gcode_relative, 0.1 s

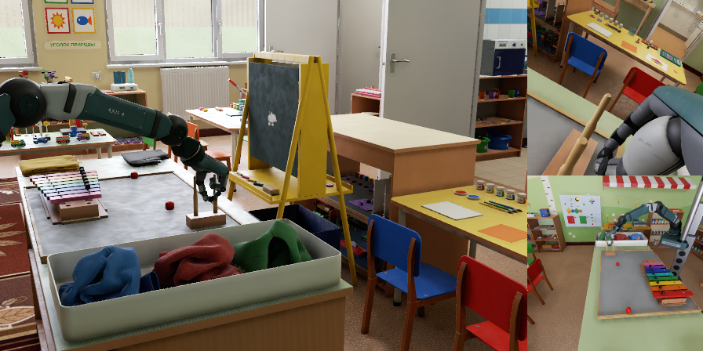R 467 648 101, -16 21 -97, 80 60 0, 3, tips 15 33 124, 16 57 125, 6 45 64. Base. Camera 981 -740 534, -25 94 -25, 97 26 0

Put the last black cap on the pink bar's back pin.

G91 G1 X-6.5 Y0.8 Z20.5 A0.0 B0.0 C0.5 S0.0
